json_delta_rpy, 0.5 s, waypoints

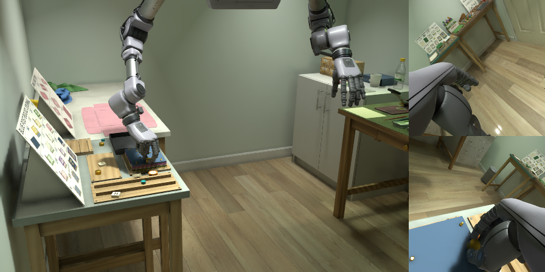R 162 -351 43, -1 0 -100, 64 77 -1, 13, tips 15 33 123, 22 62 125, 5 61 124, -12 42 56, -28 39 51. L 217 313 266, 0 0 -100, -100 0 0, 96, tips 15 12 123, 26 -105 124, 5 -106 125, -16 -106 122, -40 -102 103. Base. Camera 1489 -252 595, -94 7 -33, 8 100 0

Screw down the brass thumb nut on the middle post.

{"right": {"position": {"x": 1.4, "y": 1.1, "z": 0.8}, "rotation": {"roll": 0.1, "pitch": -0.5, "yaw": -45.3}, "grip": 0.01, "thumb": {"thumb_x": 1.9, "thumb_y": 10.7, "thumb_z": -3.1}, "index": {"index_x": 0.0, "index_y": -5.4, "index_z": -1.3}, "middle": {"middle_x": 0.0, "middle_y": -4.2, "middle_z": -1.3}, "ring": {"ring_x": 0.1, "ring_y": 0.4, "ring_z": 0.1}, "little": {"little_x": 0.4, "little_y": -0.5, "little_z": 0.4}}, "left": {"position": {"x": 0.2, "y": 0.3, "z": 0.2}, "rotation": {"roll": 0.1, "pitch": 0.0, "yaw": 0.0}}, "base": {"forward": 0.2, "left": 0.0, "turn_left": 0.0}}
